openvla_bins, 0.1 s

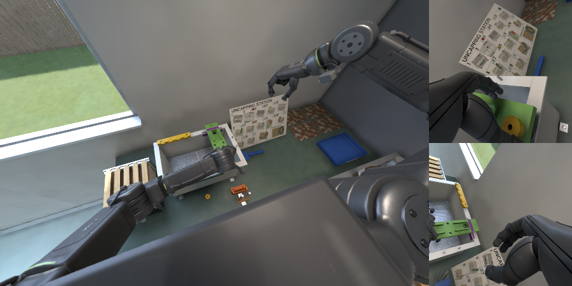R 215 -163 482, 0 54 84, -81 -49 31, 27, tips 12 19 104, 20 59 105, 5 59 105, -8 34 56, -18 33 50. L 72 78 670, 0 54 84, -36 79 -50, 70, tips 13 2 104, 20 -81 105, 5 -81 105, -8 -34 55, -18 -33 49. Base. Head -19 57. Camera 866, 0 -54 -84

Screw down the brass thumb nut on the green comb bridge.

128 128 128 128 128 128 87 128 128 128 128 128 128 128 128 128 128 128 128 128 128 128 128 124 130 128 128 128 196 128 128 128 128 128 128 128 128 128 128 128 128 128 128 128 128 128 128 128 128
